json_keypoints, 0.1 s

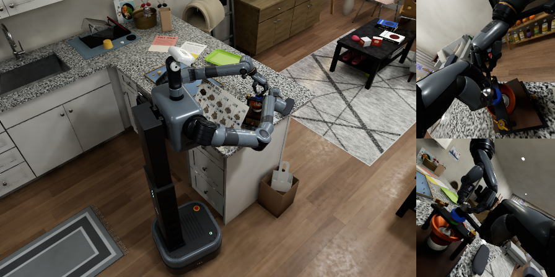R 709 109 211, 29 49 -82, 42 71 57, 0, tips 17 36 123, 24 48 123, 6 56 125, -14 43 56. L 666 176 226, -1 1 -100, -78 63 1, 21, tips 17 -27 123, 25 -65 124, 6 -66 124, -13 -40 60. Base. Camera -353 -1154 1494, 31 63 -71, 89 -46 -2
{"right": {"points": [674.2, 49.9, 309.3, 704.8, 101.6, 205.0, 713.2, 115.8, 216.3], "thumb": [16.9, 36.5, 122.6], "index": [23.6, 48.3, 122.7], "middle": [5.6, 56.1, 124.8], "ring": [-13.5, 42.6, 56.4]}, "left": {"points": [666.6, 175.1, 346.1, 649.5, 188.9, 226.4, 681.7, 162.8, 225.9], "thumb": [16.8, -27.1, 123.0], "index": [25.1, -64.5, 123.8], "middle": [5.6, -65.6, 123.6], "ring": [-13.3, -40.4, 59.6]}, "base": [0.0, 0.0, 0.000]}

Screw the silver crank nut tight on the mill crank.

{"right": {"points": [674.7, 50.0, 308.4, 705.8, 101.8, 204.3, 714.1, 116.0, 215.7], "thumb": [17.1, 45.9, 119.7], "index": [23.7, 45.3, 121.1], "middle": [5.6, 43.4, 117.3], "ring": [-13.4, 42.6, 56.3]}, "left": {"points": [666.4, 174.3, 344.9, 647.5, 179.1, 225.0, 684.8, 170.8, 224.9], "thumb": [17.2, -29.6, 122.3], "index": [25.2, -64.0, 123.7], "middle": [5.6, -65.9, 123.6], "ring": [-13.3, -40.4, 59.7]}}
